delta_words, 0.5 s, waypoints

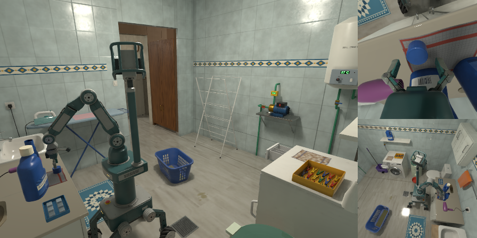R -842 653 1152, 1 100 0, 45 0 -89, 70. Base. Camera 1553, -1 29 96, 100 2 0

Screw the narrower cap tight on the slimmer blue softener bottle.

R left 2 down 30 near 2 tipaway 0 B500500500
